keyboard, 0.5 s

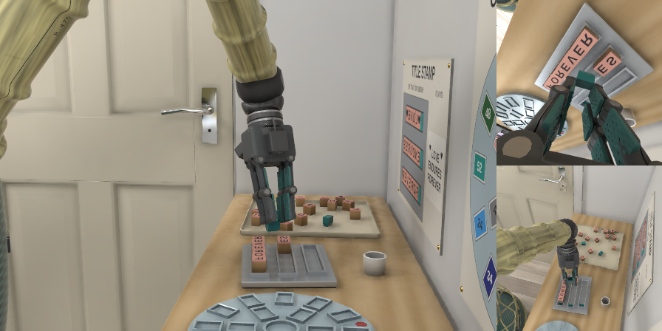R 47 255 929, 11 93 -36, 93 2 36, 21. Camera 1150, 0 18 98, 100 1 0

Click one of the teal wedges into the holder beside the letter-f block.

> a28 f9 s86 k5 e18 l3 x4
